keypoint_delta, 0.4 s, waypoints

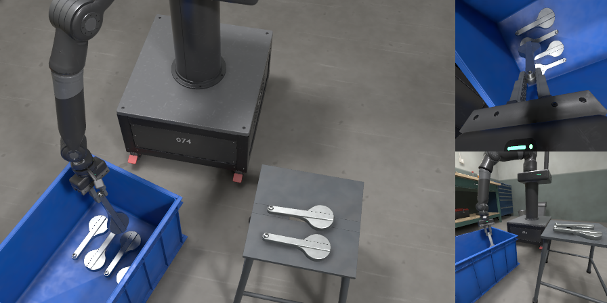R -397 1514 894, 18 97 -15, -61 -1 -79, 20. Camera 1787, 0 82 57, 100 0 0

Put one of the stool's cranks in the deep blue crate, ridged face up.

R497565502495499488506499504
